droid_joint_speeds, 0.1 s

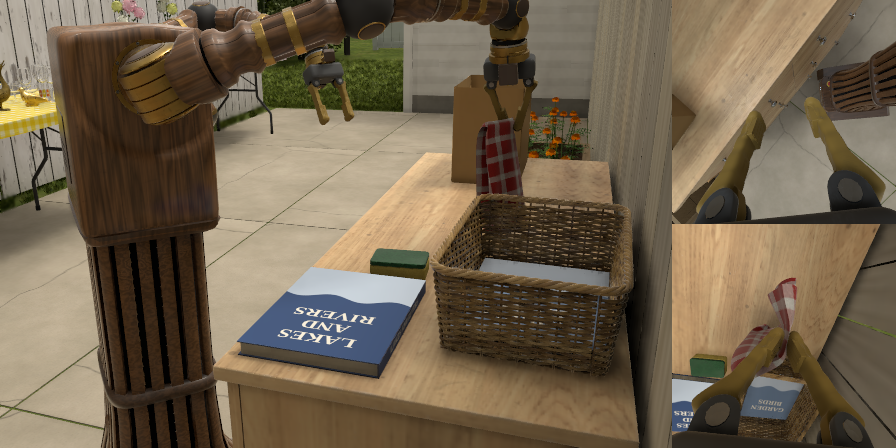R joints 115 26 49 47 128 74 -36, 655 -312 1048, 18 7 -98, 73 -68 9, 3. L joints 109 43 73 100 119 57 -34, 494 111 1018, 6 -50 -87, -99 -12 0, 51. Torso joints 391. Camera -156 -1282 1279, 40 86 -32, 90 -43 -3

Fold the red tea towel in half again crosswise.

[0.00, 0.00, 0.00, 0.00, 0.00, 0.00, 0.00, 1.00, 0.00, 0.00, 0.00, 0.00, 0.00, 0.00, 0.00, 0.49, 0.000]
